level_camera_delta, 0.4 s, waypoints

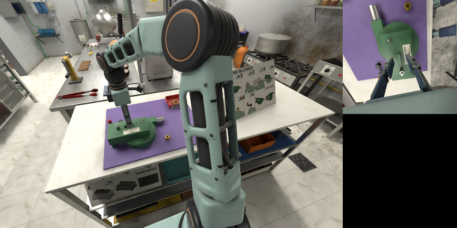R -202 447 461, 0 100 1, 39 1 -92, 41. Base. Camera 588, 0 66 75, 100 0 0

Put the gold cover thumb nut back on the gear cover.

R642497495500446499500 B500500500
